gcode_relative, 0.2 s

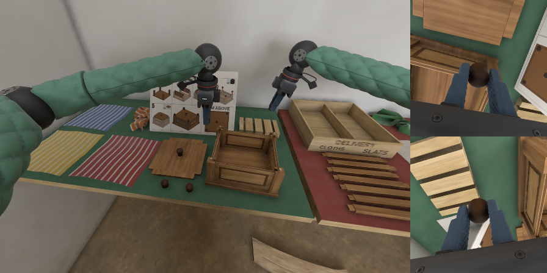R 761 -379 171, 9 24 -97, -94 33 -1, 25. L 696 -91 169, -1 0 -100, 96 -28 -1, 25. Camera 150 -16 504, 79 -10 -60, -13 -99 0

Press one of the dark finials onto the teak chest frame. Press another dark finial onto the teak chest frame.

T1 G91 G1 X-40.6 Y10.2 Z-0.5 A0.0 B0.0 C0.0 S0.2
T2 G91 G1 X9.8 Y-17.0 Z0.8 A-0.1 B-0.1 C-1.9 S0.3
